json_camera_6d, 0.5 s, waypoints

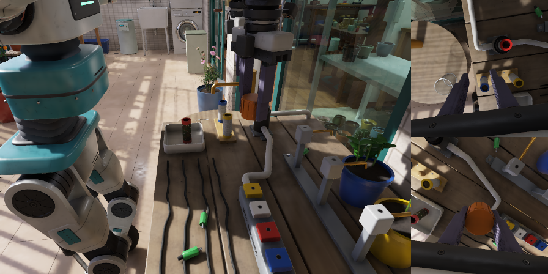R 106 -60 557, 1 86 51, 49 44 -75, 49. L 113 -194 773, 8 85 52, 9 51 -86, 44. Camera 401, -1 -86 -52
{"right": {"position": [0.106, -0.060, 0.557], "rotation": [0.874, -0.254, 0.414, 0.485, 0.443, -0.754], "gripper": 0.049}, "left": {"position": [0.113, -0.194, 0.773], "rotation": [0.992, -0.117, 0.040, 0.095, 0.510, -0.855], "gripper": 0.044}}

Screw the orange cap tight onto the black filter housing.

{"right": {"position": [0.146, -0.117, 0.649], "rotation": [0.861, -0.270, 0.432, 0.509, 0.436, -0.742], "gripper": 0.038}, "left": {"position": [0.035, -0.240, 0.842], "rotation": [0.995, -0.075, 0.065, 0.094, 0.513, -0.853], "gripper": 0.044}}
